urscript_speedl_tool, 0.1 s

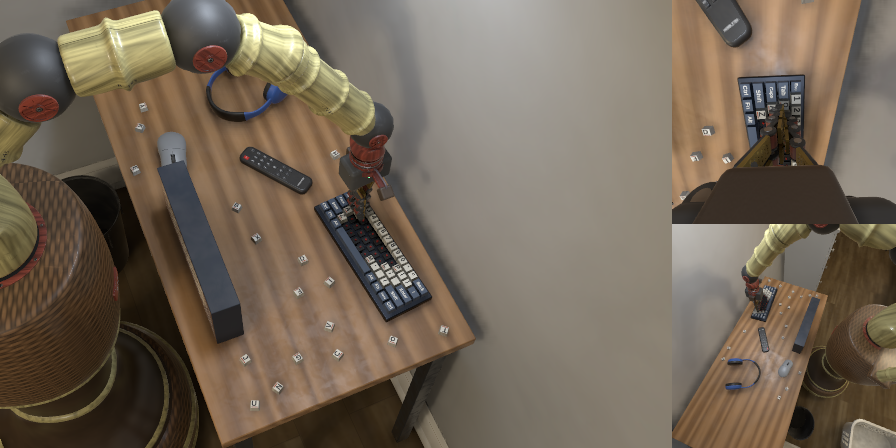R 119 1351 864, 0 100 1, 87 -1 49, 0. Base. Camera 1401, 4 85 52, 100 -5 0

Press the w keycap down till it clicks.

speedl(in_tool([-0.005, 0.026, -0.057, 0.00, 0.00, 0.00]), a=5)
rq_move(255)
set_base([0.000, 0.000, 0.00])
